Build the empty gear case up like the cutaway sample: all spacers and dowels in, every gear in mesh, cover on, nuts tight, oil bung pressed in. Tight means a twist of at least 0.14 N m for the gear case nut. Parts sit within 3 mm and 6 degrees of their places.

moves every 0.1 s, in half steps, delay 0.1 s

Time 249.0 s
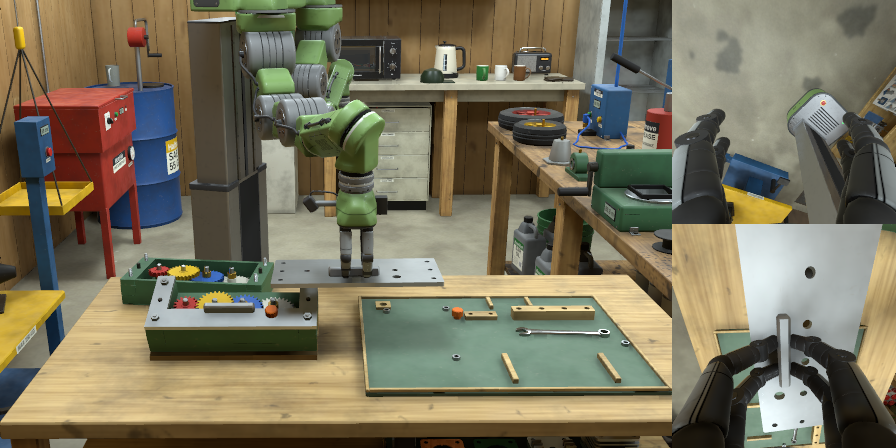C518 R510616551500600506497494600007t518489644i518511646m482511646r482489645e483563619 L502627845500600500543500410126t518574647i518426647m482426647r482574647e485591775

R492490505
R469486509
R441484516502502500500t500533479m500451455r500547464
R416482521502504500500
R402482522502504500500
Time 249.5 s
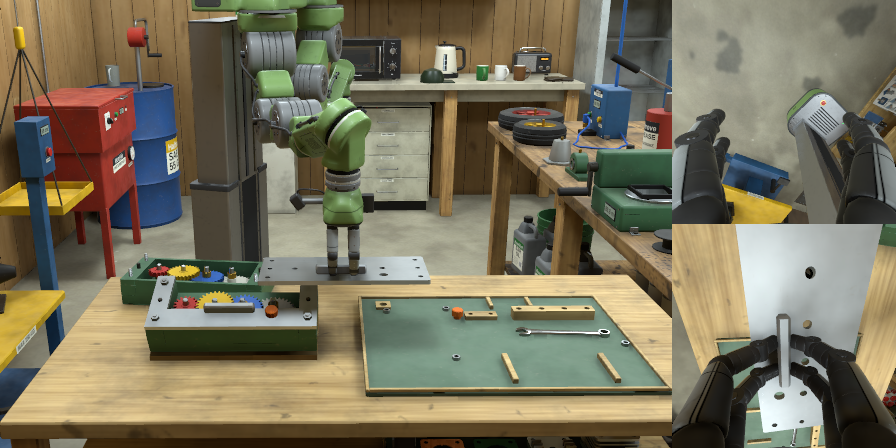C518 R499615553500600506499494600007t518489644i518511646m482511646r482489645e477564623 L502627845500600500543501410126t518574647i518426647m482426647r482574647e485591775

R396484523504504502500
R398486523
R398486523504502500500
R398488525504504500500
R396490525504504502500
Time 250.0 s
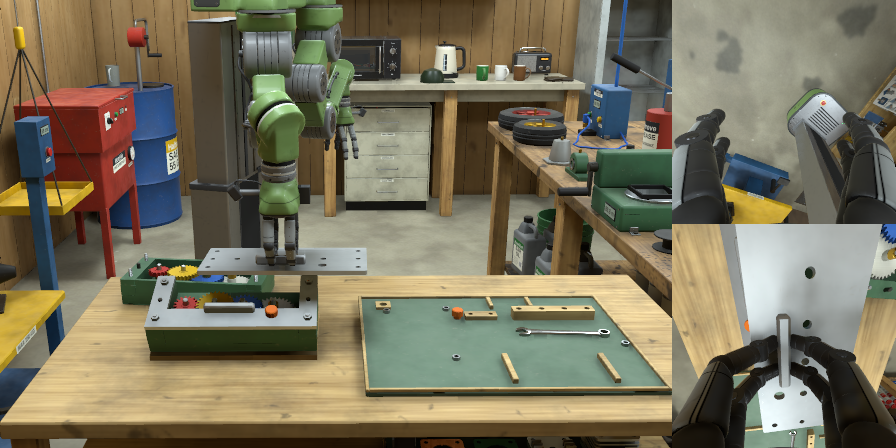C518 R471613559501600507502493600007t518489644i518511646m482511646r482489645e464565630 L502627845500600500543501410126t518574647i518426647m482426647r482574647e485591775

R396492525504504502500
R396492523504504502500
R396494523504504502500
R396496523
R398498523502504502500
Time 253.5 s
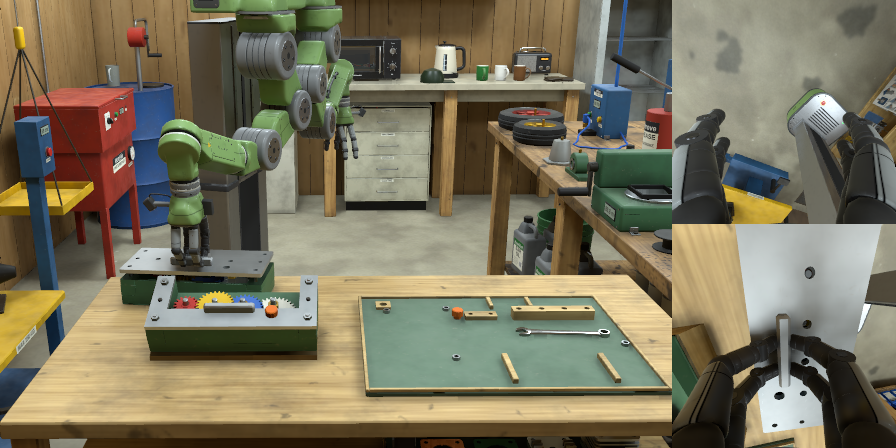C518 R426633607502599511510489599007t518489645i518511646m482511646r482488645e453588669 L502627845500600500543500410126t518574647i518426647m482426647r482574647e485591775

R502504504e502498504
R500506502e502498504
R500506502e500504502 Le500498500
R500506502e502502502
R500502502
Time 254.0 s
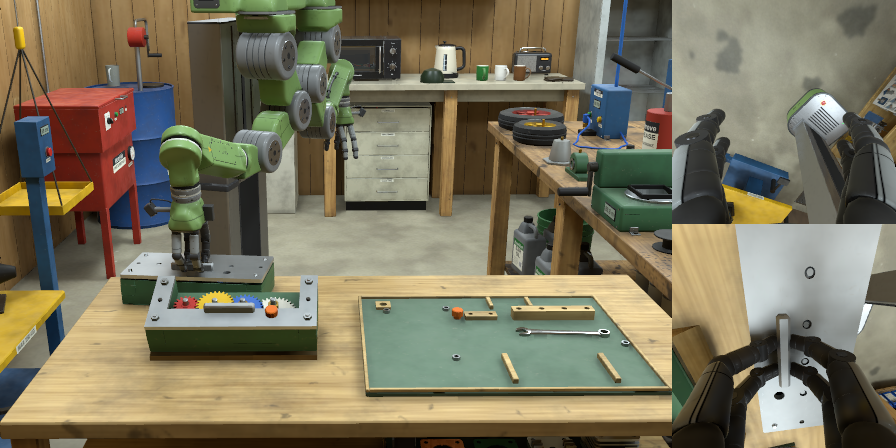C518 R426636607501599511510489599007t518489645i518511646m482511646r482488645e454589670 L502627845500600500543500410126t518574647i518426647m482426647r482574647e485591775

R500498502
hold
hold
hold
hold
R502496500
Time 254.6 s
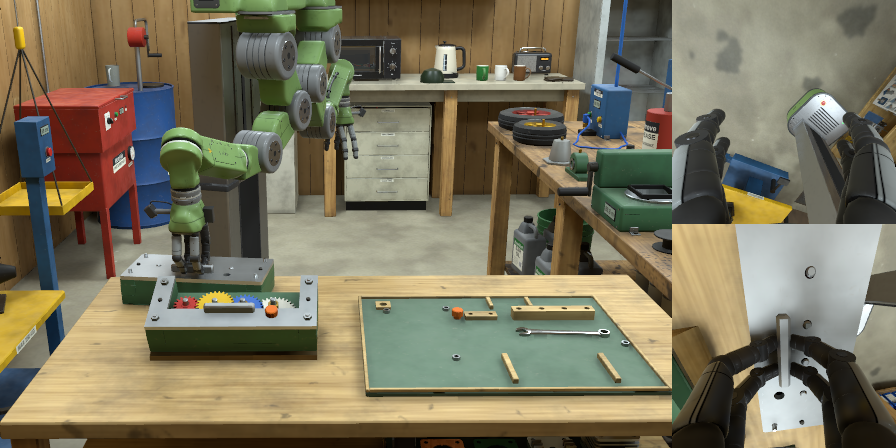C518 R426637607501599511510489599007t518489645i518511646m482511646r482488645e454589670 L502627845500600500543500410126t518574647i518426647m482426647r482574647e485591775

R502498500
hold
R502498500502500500500i500450452m500450452
hold
hold
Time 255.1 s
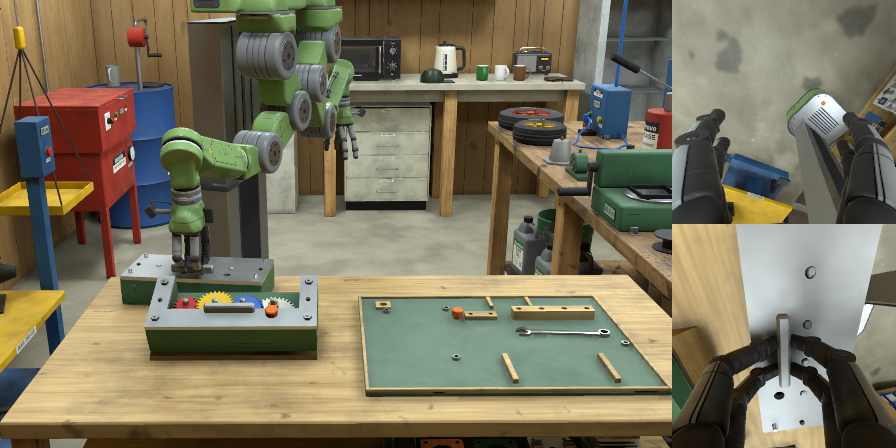C518 R426637607501599511510489599007t518489645i518511646m482511646r482488645e454589670 L502627845500600500543500410126t518574647i518426647m482426647r482574647e485591775

Rt500526486i500456464m500456464r500539475
R502500502500500500500t500510496i500480490m500480490r500517493
Rt500499500i500500501m500500501r500500501
Rt500499500i500501500m500501500r500499500
Rt500499500i500501500m500501500r500499500
R502500502t500499500i500501499m500501499r500498500
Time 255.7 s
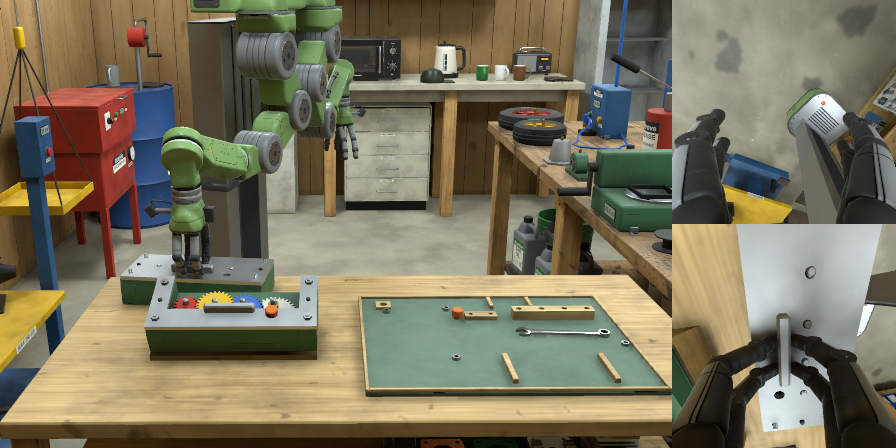C518 R426636607501599510510490599011t518486645i518514647m482514647r482487646e454590670 L502627845500600500543500410126t518574647i518426647m482426647r482574647e485591775

R502484502t500495500i500505499m500505499r500495500
R500466502t500492500i500507499m500507499r500493500
R500458500t500493501i500506500m500506500r500494501
R500464502t500498501r500497501
R500478502
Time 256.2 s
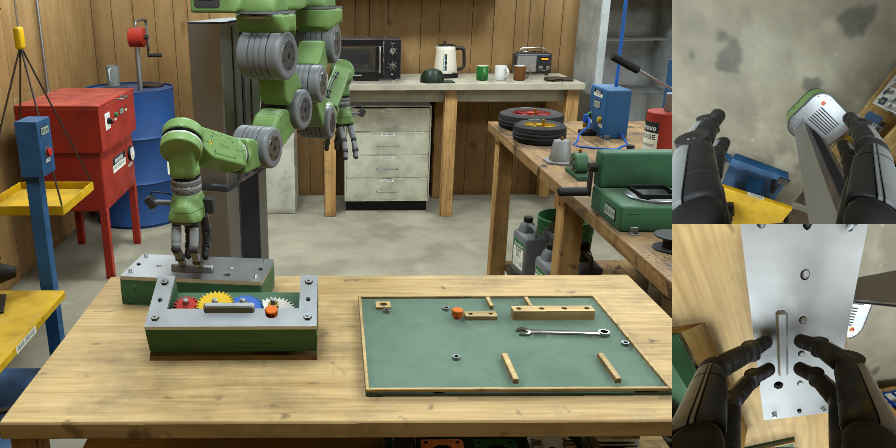C518 R426630607501599511510489599026t518478646i518520646m482520646r482479646e454584670 L502627845500600500543500410126t518574647i518426647m482426647r482574647e485591775

hold
hold
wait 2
R500498500
hold
R500498498
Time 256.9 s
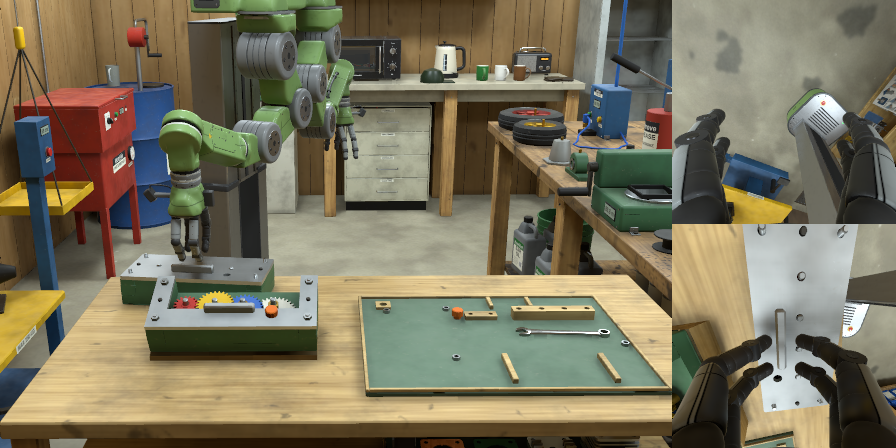C518 R426628607501599511510489599026t518480646i518521646m482521646r482479647e454583669 L502627845500600500543500410126t518574647i518426647m482426647r482574647e485591775

hold
hold
hold
B504501500
B515504499
B529508498
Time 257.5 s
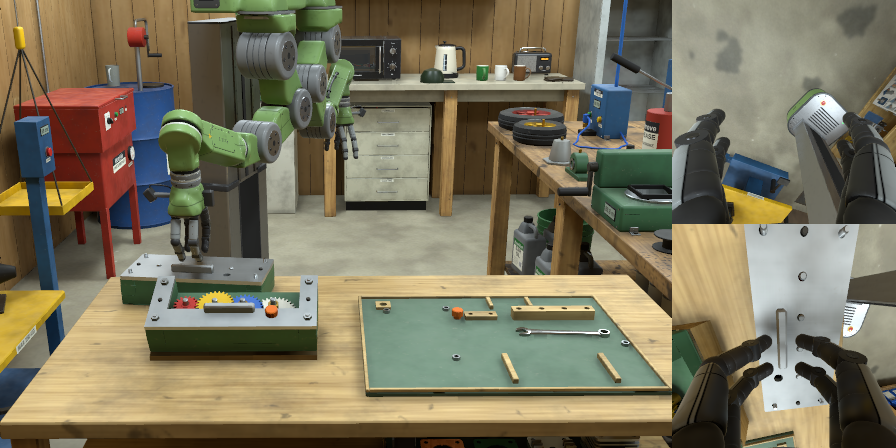C518 R427628606501599511510489599026t518480646i518521646m482521646r482479647e456583669 L503627845500600500543500410126t518574647i518426647m482426647r482574647e488591775

B541512497
B546514497
B545513497
B538510497
R488500501 B525507498
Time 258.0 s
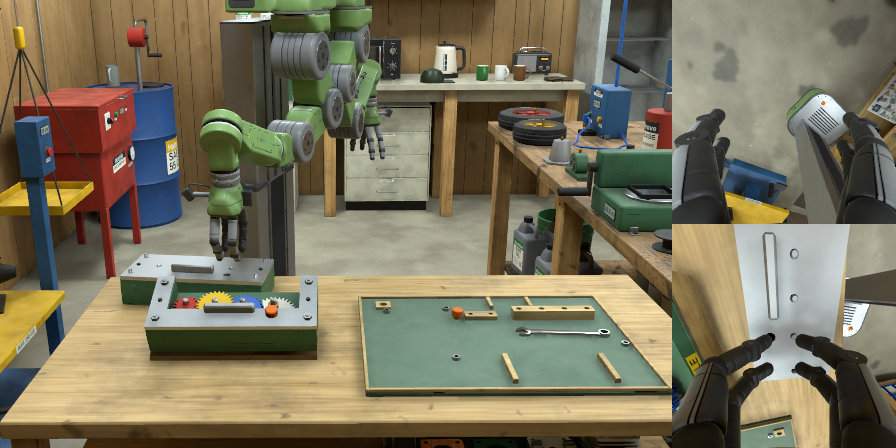C518 R451627607500599511511489599026t518480646i518521646m482521646r482479647e479583669 L529628845499600500542501409126t518574647i518426647m482426647r482574647e512591775

B509503499
hold
hold
hold
hold
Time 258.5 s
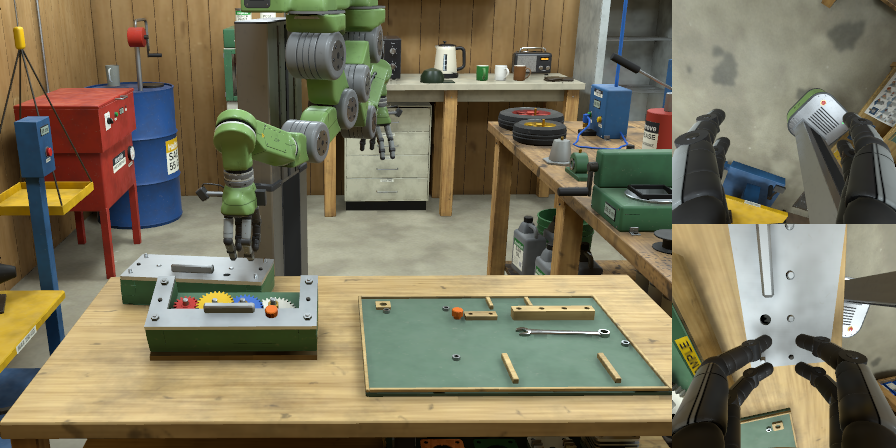C518 R452628607501599511511489599026t518480646i518521646m482521646r482479647e481583669 L531627845500600500542500409126t518574647i518426647m482426647r482574647e515591775

hold
hold
hold
hold
R500500500500502500500
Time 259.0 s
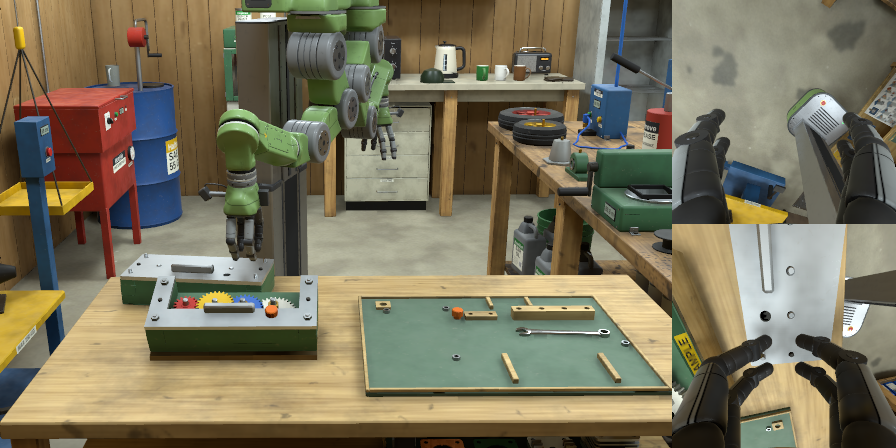C518 R454628607501599511511489599026t518480646i518521646m482521646r482479647e481583669 L533627845500600500542500409126t518574647i518426647m482426647r482574647e515591775

R525500493500510498500t500504500i500496500m500496500r500505500
R555502488502520496500
R572502481501526494500i500496500m500496500
R578502481501530492500t500507498i500490497m500490497r500510497
R580504481501532492500t500501500i500499500m500499500r500501500
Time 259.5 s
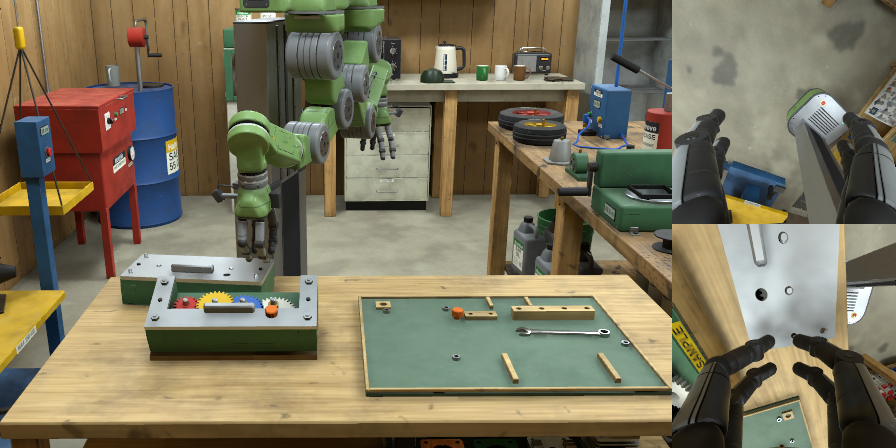C518 R465628604506599511526488596017t518484646i518517646m482517646r482484646e483585668 L532627845500600500542500409126t518574647i518426647m482426647r482574647e515591775

R580506479499532492500t500505498i500492497m500493497r500508497
R580508481499530490500t500497501i500503501m500503501r500496501
R580508481499530490500
R580508481499532490500i500505502m500504502r500495502e511522493
R580512481499532490500e512522497 Le500498500
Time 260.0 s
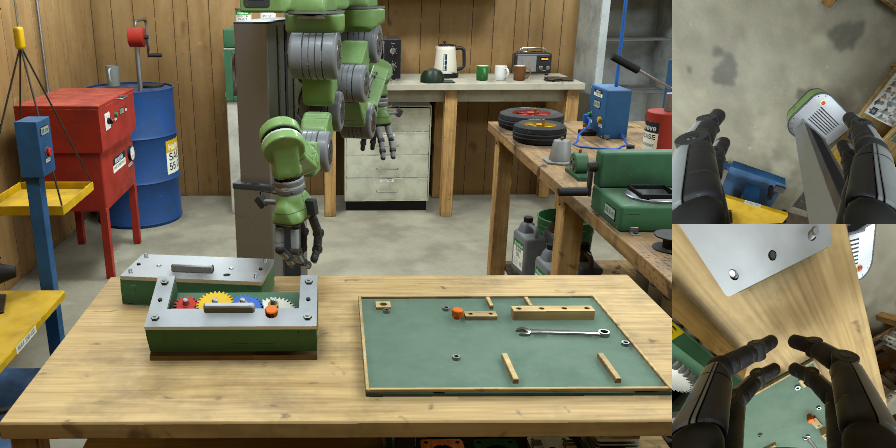C518 R488630598516598508552485584014t518484646i518515646m482514645r482485646e486590666 L532627845500600500541500409126t518574647i518426647m482426647r482574647e515591775

R580514481497532492500m500501501
R580514481497532492500e514528496 Le500496500
R580516481497530490500
R580518481495530491500
R580520481495532493500
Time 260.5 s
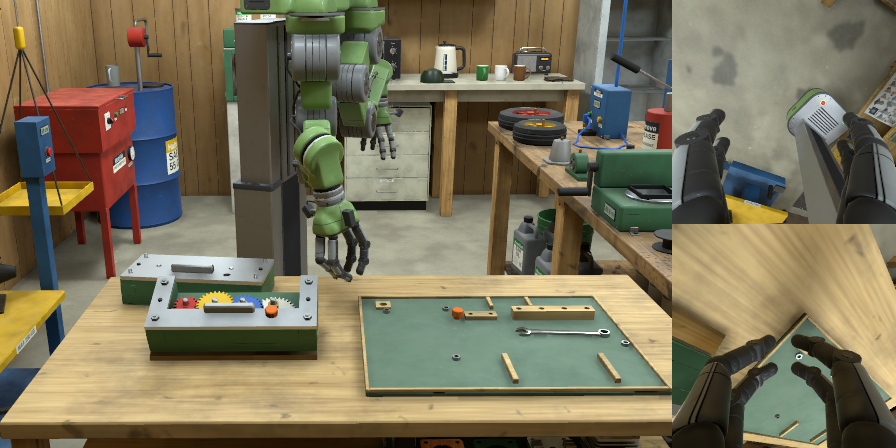C518 R510635592524597501574482565016t518484646i518516646m482516647r482484647e490599664 L532627845500600500541500409126t518574647i518426647m482426647r482574647e515590775

R578520481495532493500
R569518484495526493500
R555514488495522495500
R531506492496514496500
hold
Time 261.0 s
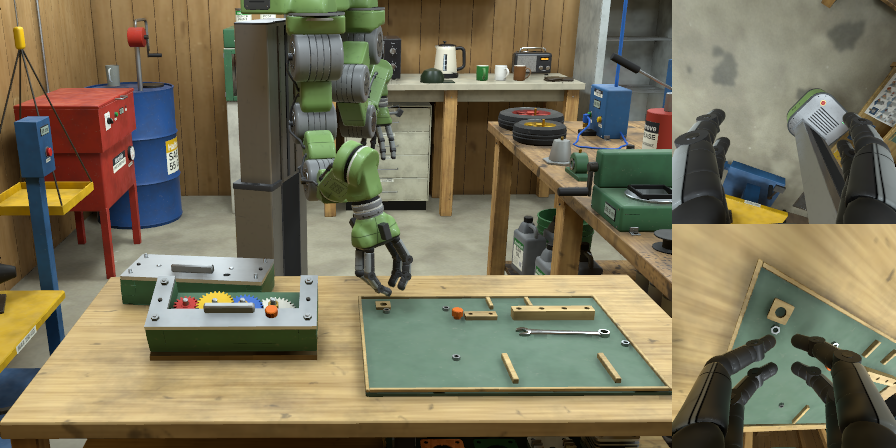C518 R528639587527596492586480547016t518484646i518516646m482516647r482484647e493605663 L532627845500600500541500409126t518574647i518426647m482426647r482574647e515590775

R498498500
hold
hold
hold
R502516500500498500500
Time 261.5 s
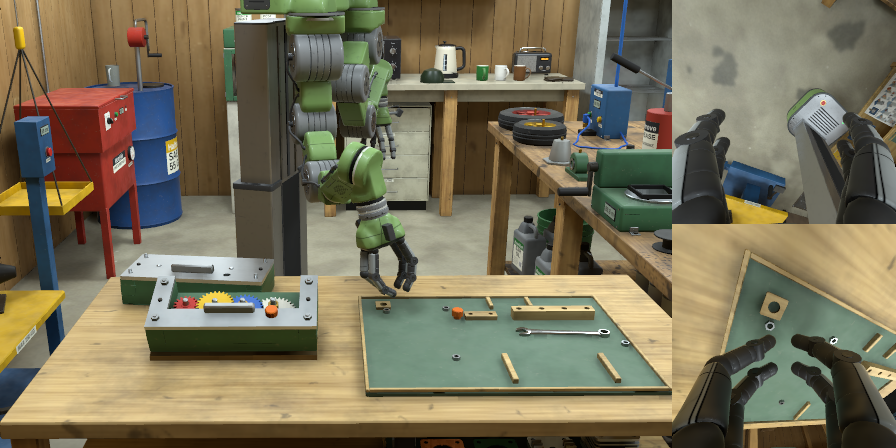C518 R529640587527596490587480545016t518484646i518516646m482516647r482484647e494605663 L532627845500600500542500409126t518574647i518426647m482426647r482574647e515590775

R506530501
R504532502
R502528502
R500520500
R500514500
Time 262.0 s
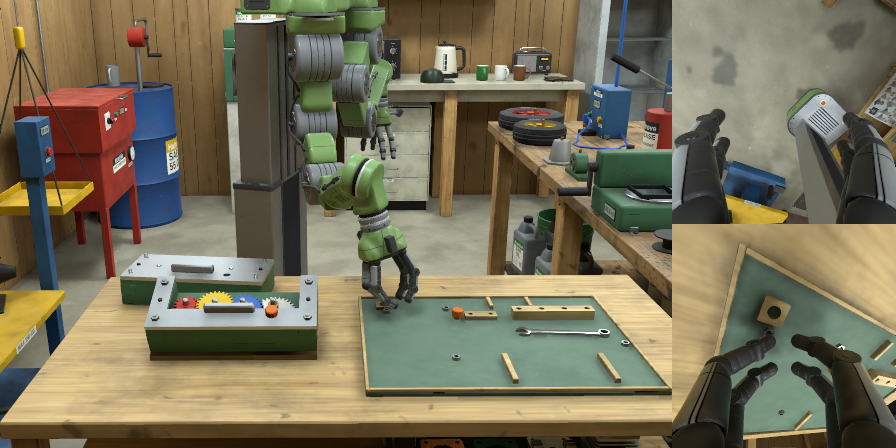C518 R530646587527596491587480546016t518484646i518516646m482516647r482484647e494607664 L532627845500600500542500409126t518574647i518426647m482426647r482574647e515590775

R501508494
R505502489
Rt500499501
R502502498
hold
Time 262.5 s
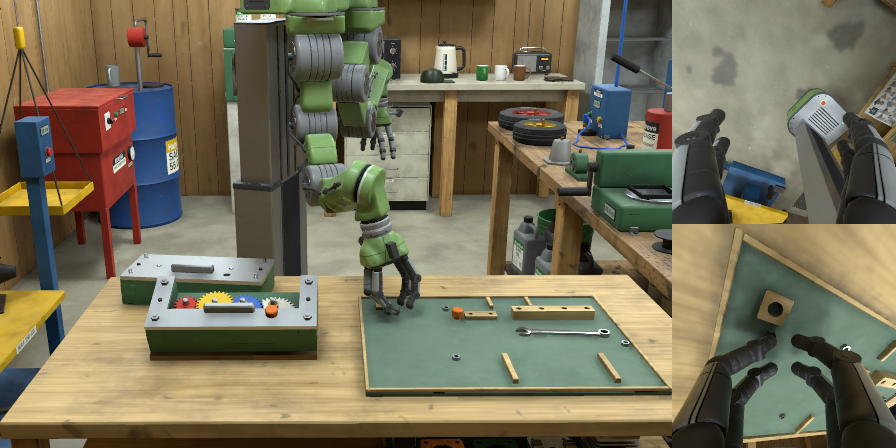C518 R531648585527596490587480546015t518485646i518516646m482516647r482484647e494608663 L532627845500600500542500409126t518574647i518426647m482426647r482574647e515590775

Rt500498501
Rt500497501
R500500500t500497502
R500488500t500496502
R500472500
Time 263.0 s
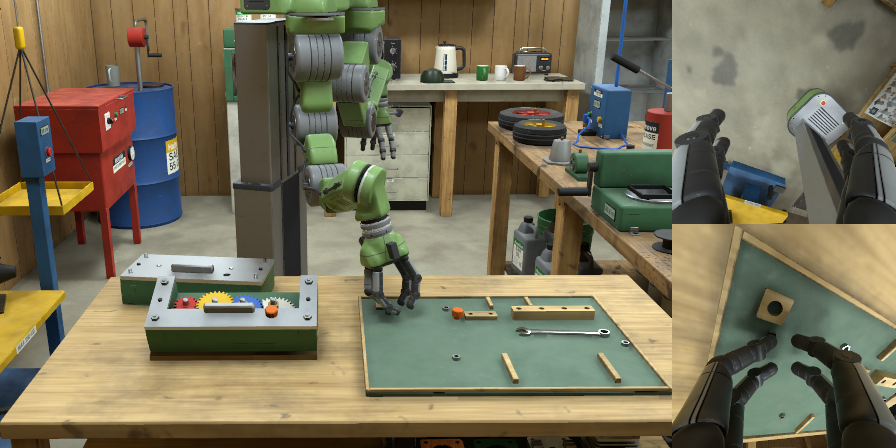C518 R531647585527596490587480546017t518483647i518516646m482516647r482484647e494607662 L532627845500600500542500409126t518574647i518426647m482426647r482574647e515590775

R498462500t500499500
R498462502t500501499
R498474502t500502499
hold
hold
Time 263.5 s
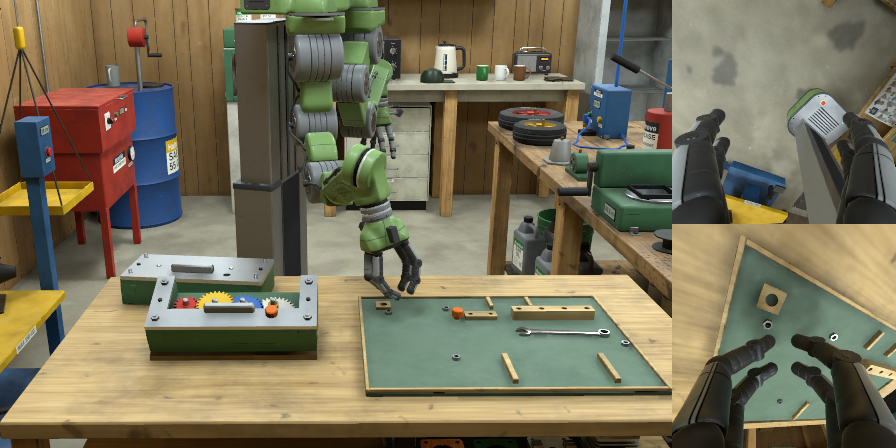C518 R531640585528596490586480546017t518484647i518516646m482516647r482484647e494605661 L532627845500600500542500409126t518574647i518426647m482426647r482574647e515590775

hold
Rt500495502i500505502m500505502r500495502
Rt500479505i500521505m500521505r500479505
Rt500460504i500541504m500541504r500459504
Rt500452498i500548498m500549498r500451498
Ri500538495m500538495r500462495
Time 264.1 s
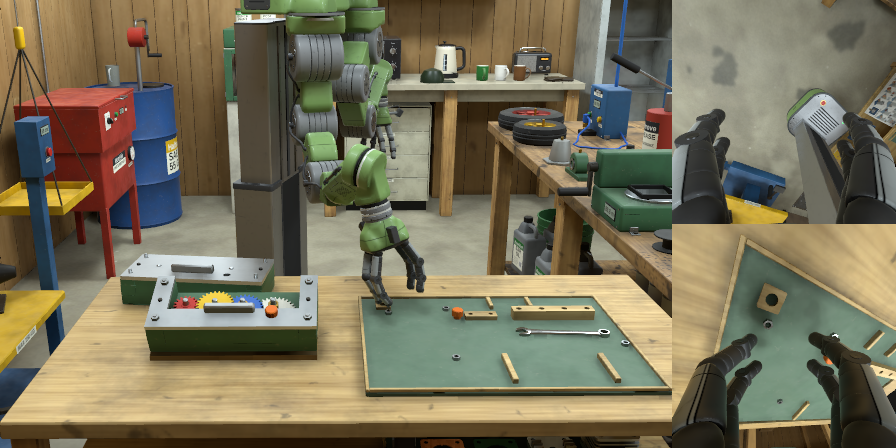C518 R531640585527596490586480546076t518453652i518545652m482545652r482455652e494605661 L532627845500600500542500409126t518574647i518426647m482426647r482574647e515590775

Rt500481495
Rm500508497
Ri500502499
hold
R498502500500500502500t500508500i500496500m500496500r500504500
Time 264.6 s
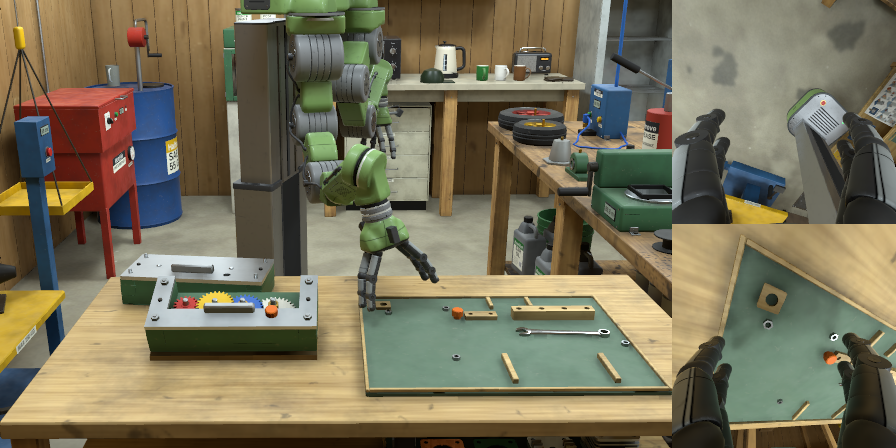C518 R531640585527596490586480546126t518426647i518574647m482574647r482426647e494605661 L532627845500600500542500409126t518574647i518426647m482426647r482574647e515590775

R493510495500502514500t500513500i500491500m500491500r500509500
R491516491499504526500t500512500i500489500m500488500r500511500
R491518491498506530500t500508499i500489499m500489499r500510499
R493516493497506525500t500506500i500490500m500489500r500509499
R496508496499502512500t500504500i500489500m500489500r500510499
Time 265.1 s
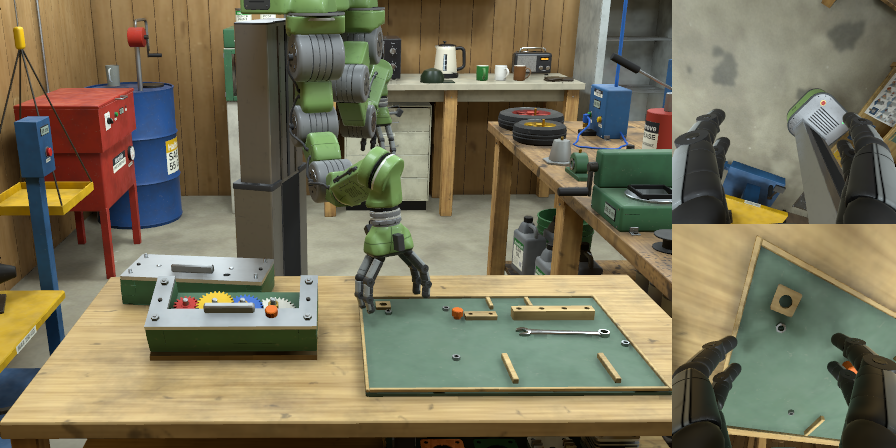C518 R529644582507599489590498543100t518442647i518558647m482558647r482441647e498604659 L532627845500600500541500409126t518574647i518426647m482426647r482574647e515590775

R496500500500500504500t500505500i500488500m500488500r500511500
Rt500506500i500489500m500488499r500512500
Rt500507500i500489494m500488493r500512495
Rt500508500i500488489m500488487r500512490
Rt500508498i500487485m500488486r500513485
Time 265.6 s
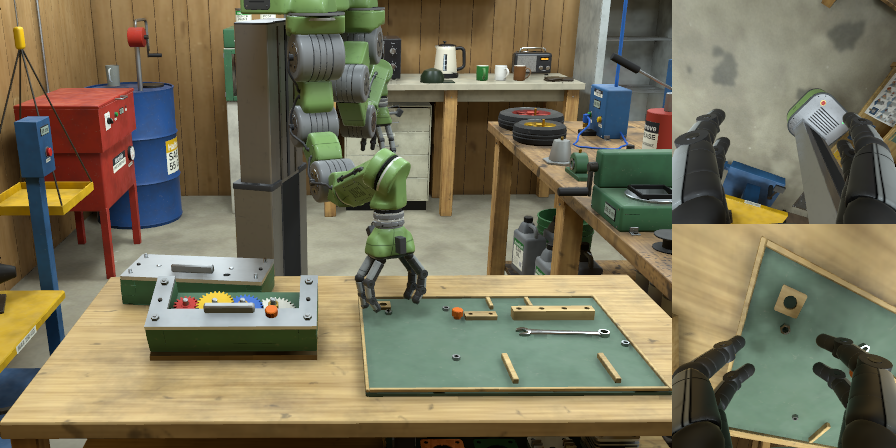C518 R528645582506599489590499543075t518450647i518541644m482540643r482458644e498604658 L532627845500600500542500409126t518574647i518426647m482426647r482574647e515590775

Rt500509494i500489489m500489491r500511489
Rt500509491i500490495m500490496r500510494
Rt500510488i500490499m500491499r500510498
Rt500511489i500494499r500506499
Rt500509494i500494500m500495500r500505500
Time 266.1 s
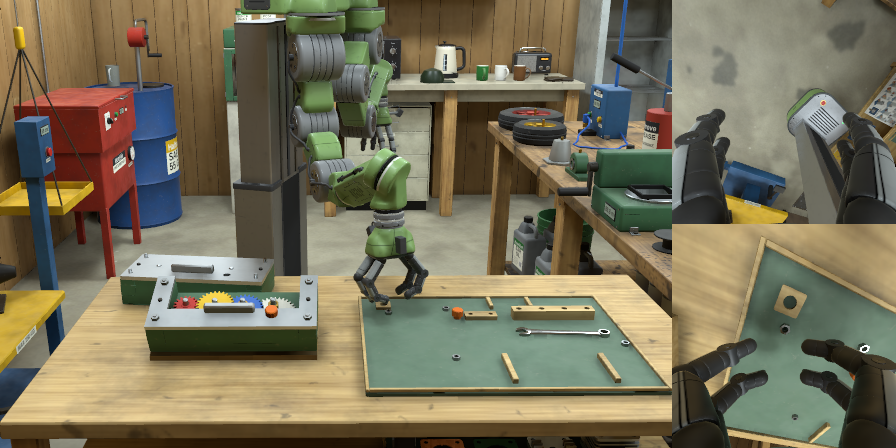C518 R528645582506599489590499543039t518468633i518523631m482523631r482477631e498604658 L532627845500600500542500409126t518574647i518426647m482426647r482574647e515590775

Rt500507498i500496500m500496500r500505500
Rt500507500
Rt500506500
Rt500505500
Rt500500499i500499499m500499499
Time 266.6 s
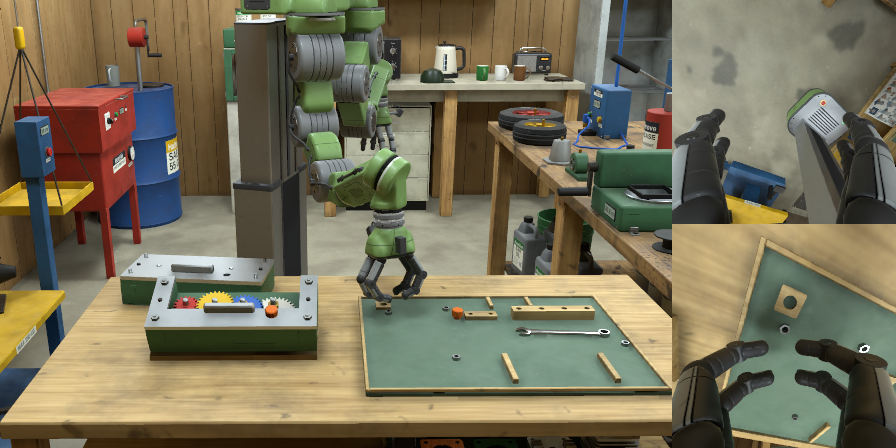C518 R528645582506599489590499543024t518479631i518519631m482519631r482481631e498604658 L532627845500600500542500409126t518574647i518426647m482426647r482574647e515590775

Rt500502498i500494497m500494497r500506497
Rt500502500i500499500m500499500r500501500
Rt500503499i500496499m500497499r500503499
Rt500501500i500503501m500503501r500497501
hold
Rt500500501i500503501
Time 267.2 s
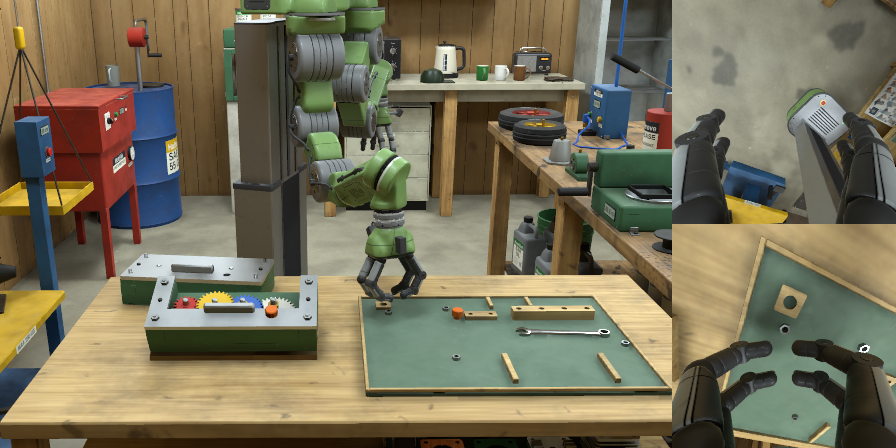C518 R528645582506599489590499543019t518482630i518517630m482517630r482483630e498604658 L532627845500600500542500409126t518574647i518426647m482426647r482574647e515590775

Rm500501501
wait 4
R500502500
R500518502500498500500
R502532504
R502536504500498500500
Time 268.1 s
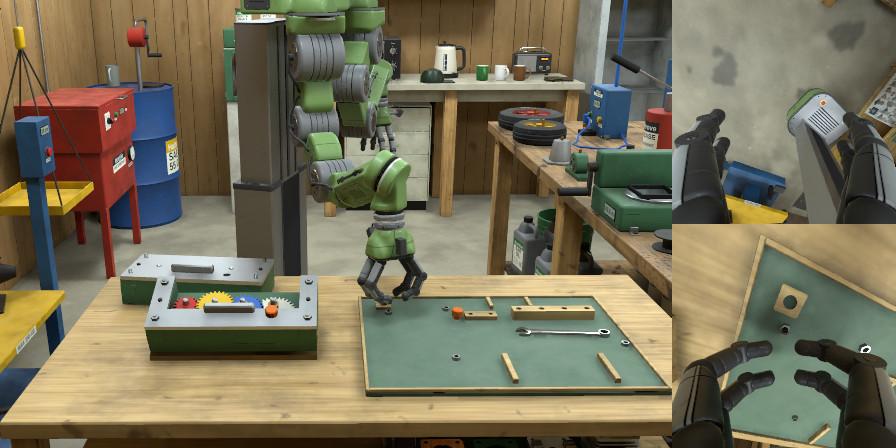C518 R528648583506599490590499543021t518482631i518518630m482518631r482482630e498605659 L532627845500600500542500409126t518574647i518426647m482426647r482574647e515590775

R500532502498498500500
R498524502
R498518502
R498510502
R498506502
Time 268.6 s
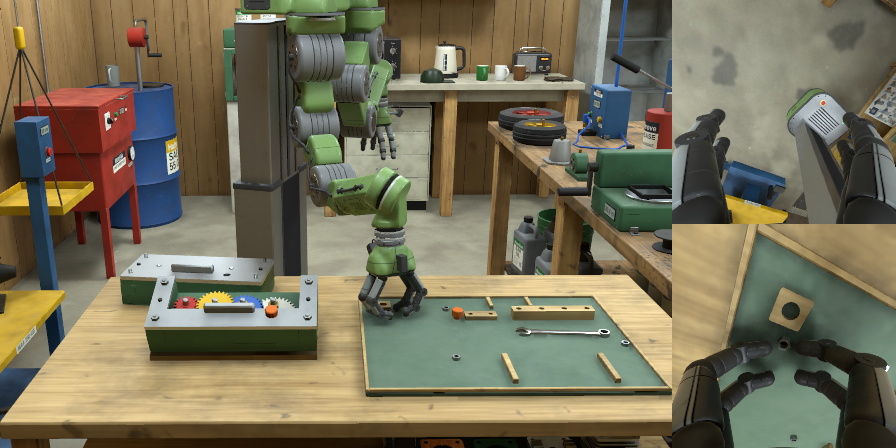C518 R529655583505599489590500544021t518482630i518518630m482518631r482482630e498607660 L532627845500600500542500409126t518574647i518426647m482426647r482574647e515590775

hold
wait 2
Rt500505501i500496501m500495500r500504501
hold
R500502500i500496501m500495500r500505500
Rt500502501i500496501m500495500r500505500
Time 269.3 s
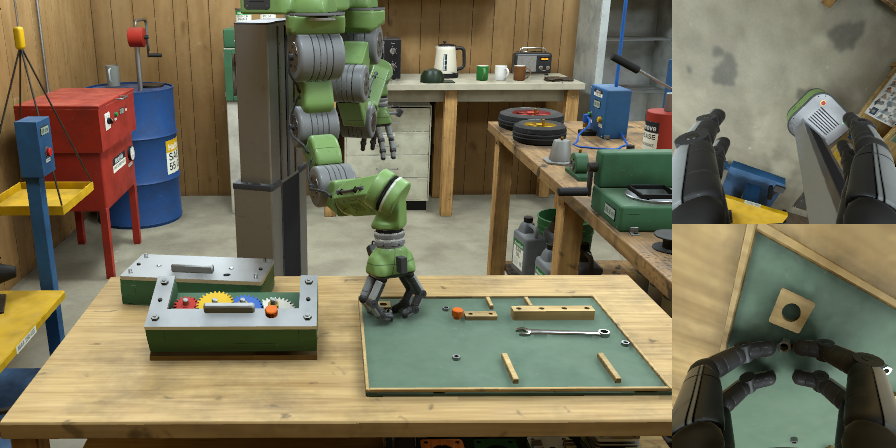C518 R529655583505599489590500544014t518486630i518516630m482515631r482484631e498607660 L532627845500600500542500409126t518574647i518426647m482426647r482574647e515590775

Rt500502501i500495501m500495500r500505500
Rt500498500i500501500m500495500r500505500
Ri500501500m500495500r500505500
Rm500495500r500505500
R498502502t500501500i500499500m500499499r500501499
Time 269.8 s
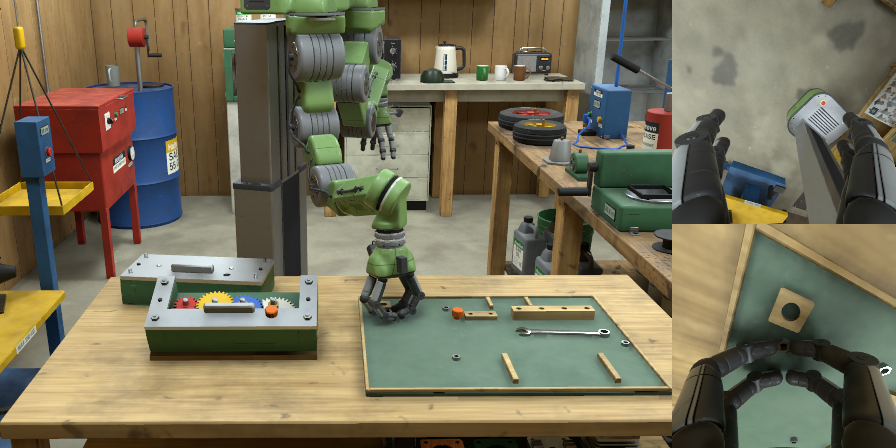C518 R529655583505599489590500544011t518486630i518513630m482508631r482492631e498607660 L532627845500600500542500409126t518574647i518426647m482426647r482574647e515590775

Rt500503500i500496499m500497497r500503497
Rt500505498i500493497m500494495r500506495
Rt500505498i500492497m500493496r500507496
Rt500505498
Ri500492497m500493497r500507497
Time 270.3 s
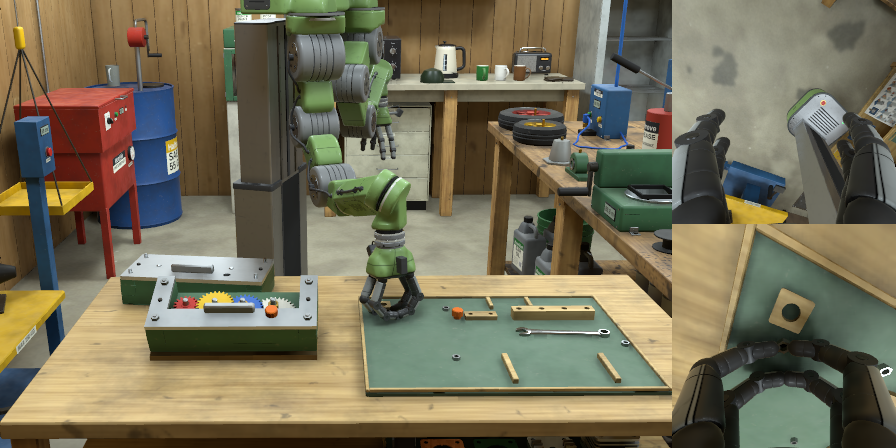C518 R529655583505599489590500544008t518488629i518512630m482506629r482494629e498607660 L532627845500600500542500409126t518574647i518426647m482426647r482574647e515590775

hold
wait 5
R498498500
R498492500
R500482500
R500474502t500506498i500491496m500492496r500508496
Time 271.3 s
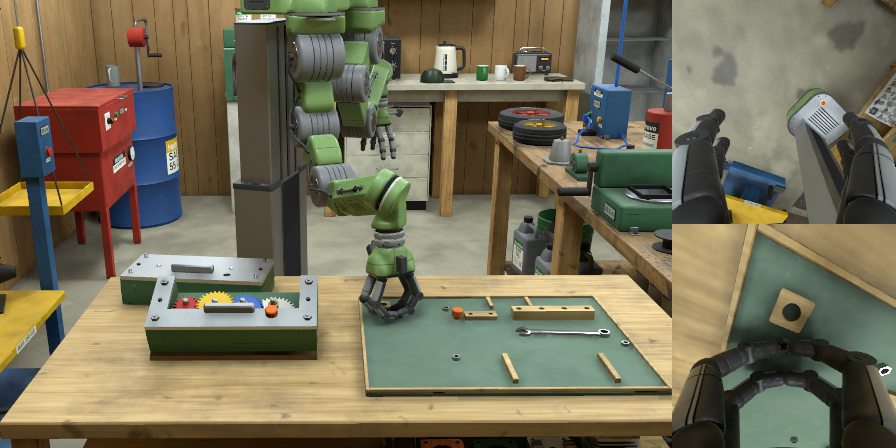C518 R529654583506599489590500544008t518488630i518512630m482506630r482494630e498607660 L532627845500600500542500409126t518574647i518426647m482426647r482574647e515590775

R498476502
hold
hold
hold
R487490508500484500500
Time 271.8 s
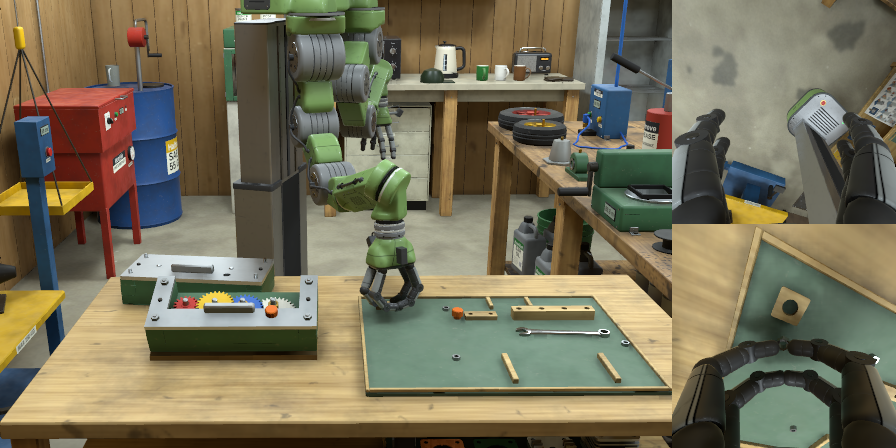C518 R529650583506599489590500544007t518488631i518511631m482505630r482494630e498606659 L532627845500600500542500409126t518574647i518426647m482426647r482574647e515590775

R474482515500470500500
R466480520500466500500
R466482520500464500500
R466484518500464500500
R466488518502464500500
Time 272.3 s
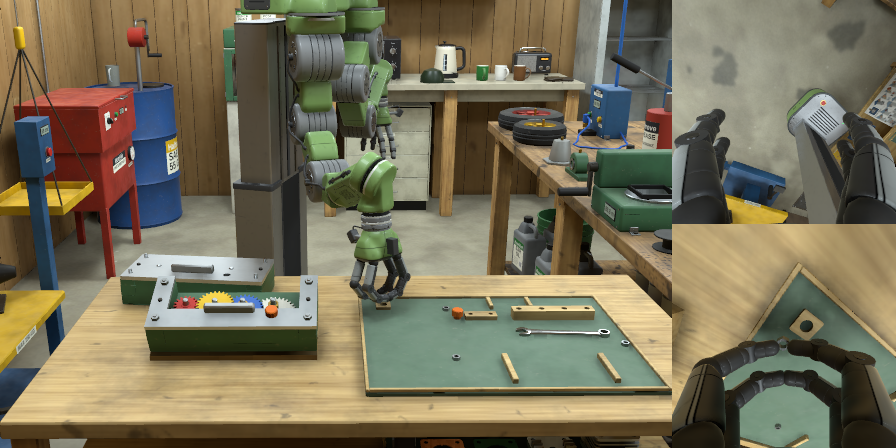C518 R522646587509599490574500568007t518488631i518511631m482505630r482494630e494605664 L532627845500600500542500409126t518574647i518426647m482426647r482574647e515590775

R468488518502466502500
R468488520500466502500
R466488522500464500500
R464488522500464500500
R465488524500464500500
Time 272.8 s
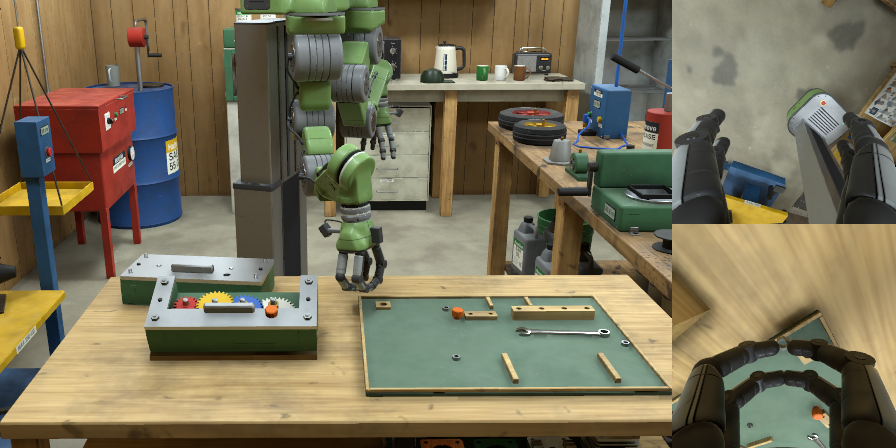C518 R512643592511599494547500588007t518488631i518511631m482505630r482494630e491602669 L532627845500600500542500409126t518574647i518426647m482426647r482574647e515590775

R465488524502464502500
R465488524502466502500
R467490524500466500500
R467490524500464500500
R467490524500464502500
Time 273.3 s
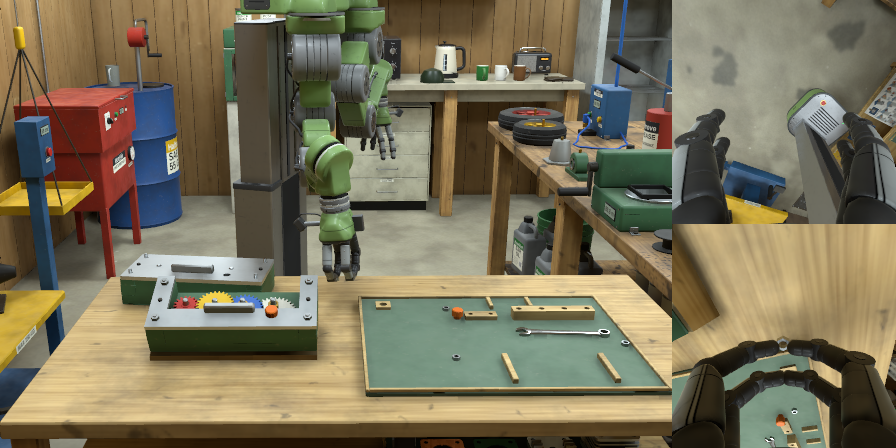C518 R504640598513599498518500598007t518488631i518511631m482505630r482494630e489599674 L532627845500600500542500409126t518574647i518426647m482426647r482574647e515590775

R467492524500464502500
R467492524502464500500
R465490524502464500500
R467492524500464502500
R466492522500466502500
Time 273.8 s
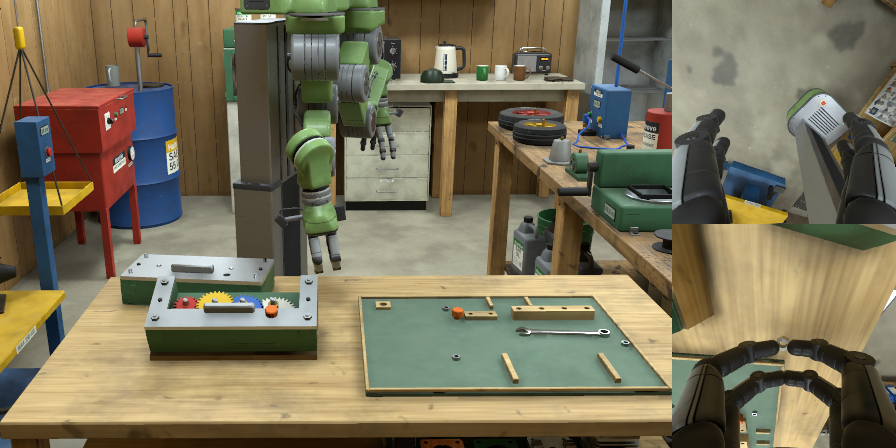C518 R494637606512599503480500598007t518488631i518511631m482505630r482494630e488593679 L532627845500600500541500409126t518574647i518426647m482426647r482574647e515590775

R466492522500466500500
R467494524500464500500e500486514
R467494524500464502500e499490512
R467494524500464502500e501492510
R467494524502464500500e501494510
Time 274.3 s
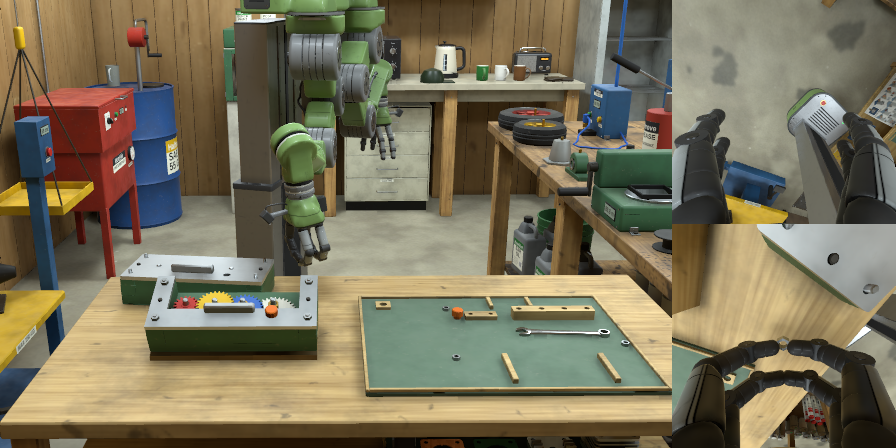C518 R484635612510599506449500586007t518488631i518511631m482505630r482494630e488589683 L532627845500600500541500409126t518574647i518426647m482426647r482574647e515590775

R467496526502464500500e501494510
R467496524500464500500e501494512
R467496524500464502500e503494512
R469494524500466502500e503494510
R469494524500466500500e503492510
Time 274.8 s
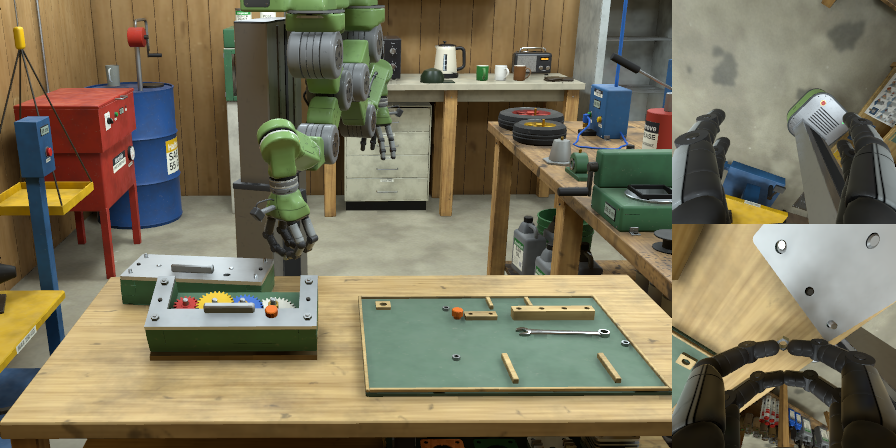C518 R476634619508599509425500566007t518488631i518511631m482505630r482494630e488588686 L532627845500600500542500409126t518574647i518426647m482426647r482574647e515590774

R467496524502464500500t500506496i500492496e503494510 Le500510502
R467498524502464502500e505496509
R469500524500464502500e505498511
R468500522500466500500e505500509
R470502522500468500500e505502507
